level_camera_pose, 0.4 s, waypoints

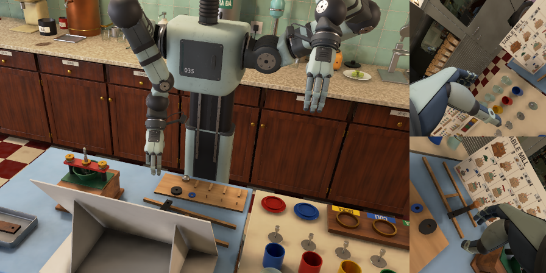R -111 655 920, -1 100 2, -2 2 -100, 46, tips 12 10 104, 20 69 105, 5 69 105, -8 34 55. L 261 331 761, 0 100 0, 25 0 97, 81, tips 13 10 103, 18 -89 104, 3 -89 105, -11 -90 102. Base. Camera 776, 3 51 86, 100 -6 0
R472664480499600502498502400046t500500500i500500500m500500500r500500500 L565583440500600500525500597081t500500500i500500500m500500500r500500500 B500500500

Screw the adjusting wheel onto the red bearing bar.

R478669481500600501552500415047
